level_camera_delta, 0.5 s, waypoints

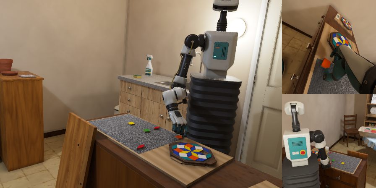R 241 467 1147, 0 100 -1, 48 -1 -88, 27, tips 16 18 106, 16 76 108, 7 44 74, -10 40 66, -22 39 59. Base. Camera 496, 1 21 98, 100 -7 0

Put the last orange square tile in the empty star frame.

R499509503500500500501t500500500i500500500m500500501r500500500l500500500 B500500500
